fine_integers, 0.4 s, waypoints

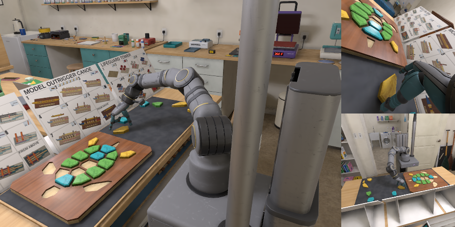R 568 -199 43, 0 0 -100, 63 77 0, 58, tips 12 -9 104, 13 87 105, 5 37 62. Base. Camera -135 579 589, 44 -79 -44, -88 -47 -4
56841,-19872,4298,10571,29583,-19,5783,1241,-861,10358,1280,8708,10450,525,3656,6240,0,0,0

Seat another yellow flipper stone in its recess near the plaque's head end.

56786,-19664,2686,10583,29580,-38,5756,1247,-870,10355,1283,8621,10514,526,3657,6252,3,-3,1
